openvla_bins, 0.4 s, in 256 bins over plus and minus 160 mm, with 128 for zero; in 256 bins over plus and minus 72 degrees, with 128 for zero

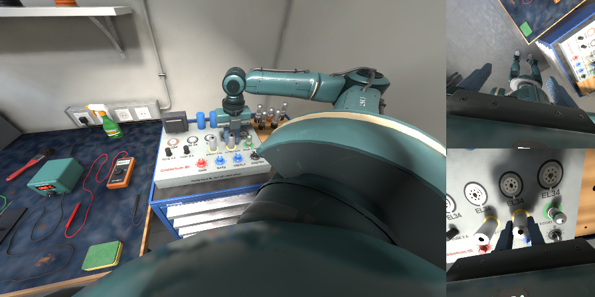R 31 -36 556, 0 71 71, 98 -13 13, 28. L -344 -39 -3, 0 71 70, 65 -53 54, 110. Base. Head -49 44. Camera 461, 0 -72 -70

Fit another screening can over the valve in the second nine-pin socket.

129 133 133 128 128 128 0 128 128 128 128 128 128 255 128 128 128 128 128
